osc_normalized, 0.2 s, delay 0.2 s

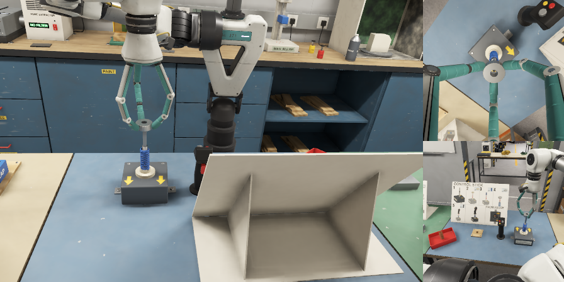R 545 -273 194, 0 1 -100, 95 31 0, 32, tips 0 -22 198, 20 12 199, -19 11 199. Base. Camera 1224 -206 526, -87 12 -48, 9 99 8

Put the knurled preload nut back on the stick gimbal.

[-0.005, -0.002, -0.002, 0.000, 0.000, 0.000, 0.80, 0.000, 0.000, 0.000, 0.000, 0.000, 0.000, 0.000, 0.000, 0.000, 0.000, 0.000, 0.000]
